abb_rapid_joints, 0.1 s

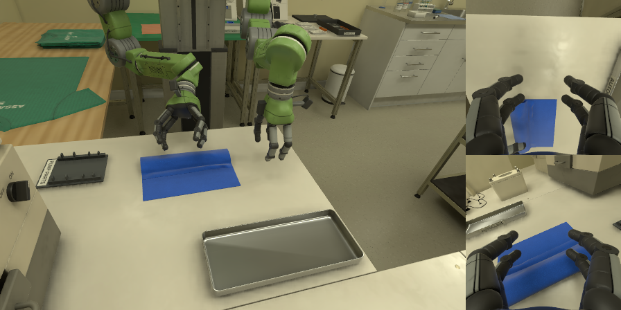R joints -40 -51 50 102 106 74 -37, 462 -110 86, 88 -19 -43, -30 -93 -20, 80, tips 18 -48 146, 18 48 146, -18 48 146, -18 -48 147. L joints -10 -6 79 40 121 146 -48, 524 119 90, 0 0 -100, 100 1 0, 65, tips 18 41 147, 18 -41 147, -18 -40 146, -18 41 146. Torso joints 710. Base. Camera 1051 -143 516, -74 23 -63, 24 97 7
T_ROB_R: MoveAbsJ [-40.3,-51.1,50.0,102.1,105.9,73.7,-36.6], vmax, fine, tool0;
T_ROB_R: g_MoveTo 80.0;
T_ROB_R: Set_thumb [18.4,-48.0,146.5];
T_ROB_R: Set_index [18.4,47.9,146.4];
T_ROB_R: Set_middle [-18.4,47.5,146.3];
T_ROB_R: Set_ring [-18.4,-47.9,146.6];
T_ROB_L: MoveAbsJ [-10.1,-6.2,78.5,39.6,121.4,146.1,-47.9], vmax, fine, tool0;
T_ROB_L: g_MoveTo 65.4;
T_ROB_L: Set_thumb [18.4,40.6,146.8];
T_ROB_L: Set_index [18.4,-40.8,146.6];
T_ROB_L: Set_middle [-18.4,-40.5,146.4];
T_ROB_L: Set_ring [-18.4,40.6,146.5];
Set_torso [710.2];
Set_base [0.0,0.0,0.0];

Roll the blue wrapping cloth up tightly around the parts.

T_ROB_R: MoveAbsJ [-41.1,-52.3,44.8,102.9,101.5,62.6,-30.8], vmax, fine, tool0;
T_ROB_R: Set_thumb [18.4,-48.2,146.4];
T_ROB_R: Set_index [18.4,48.0,146.2];
T_ROB_R: Set_middle [-18.4,47.8,146.3];
T_ROB_R: Set_ring [-18.4,-48.1,146.6];
T_ROB_L: g_MoveTo 65.6;
T_ROB_L: Set_thumb [18.4,40.8,146.8];
T_ROB_L: Set_index [18.4,-40.6,146.5];
T_ROB_L: Set_middle [-18.4,-41.5,146.3];
T_ROB_L: Set_ring [-18.4,40.6,146.4];
